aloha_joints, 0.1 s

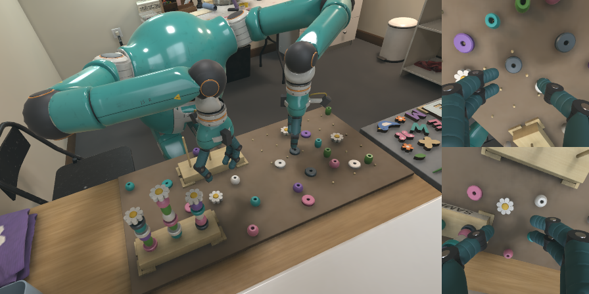R joints 124 65 -74 104 104 -94 -31, 506 -142 128, -2 0 -100, -15 99 0, 47, tips 0 -37 146, 12 27 147, -12 27 147. L joints 129 63 -88 108 -77 82 25, 495 118 82, 0 0 -100, 69 -72 0, 50, tips 0 38 146, 12 -30 147, -12 -30 147. Torso joints 309. Base. Camera 909 -345 581, -67 35 -65, 55 83 -12
[2.258, 1.104, -1.536, 1.886, -1.349, 1.428, 0.442, 0.40, 0.000, 0.038, 0.146, 0.012, -0.030, 0.147, -0.012, -0.030, 0.147, 2.170, 1.141, -1.299, 1.817, 1.807, -1.641, -0.549, 0.37, 0.000, -0.037, 0.146, 0.012, 0.027, 0.147, -0.012, 0.027, 0.147, 0.309, 0.000, 0.000, 0.000]

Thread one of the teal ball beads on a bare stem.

[2.239, 1.101, -1.559, 1.881, -1.374, 1.400, 0.493, 0.37, 0.000, 0.034, 0.146, 0.012, -0.026, 0.146, -0.012, -0.026, 0.146, 2.142, 1.009, -1.332, 1.657, 1.740, -1.600, -0.611, 0.28, 0.000, -0.030, 0.145, 0.012, 0.024, 0.147, -0.012, 0.024, 0.147, 0.310, 0.000, 0.000, 0.000]
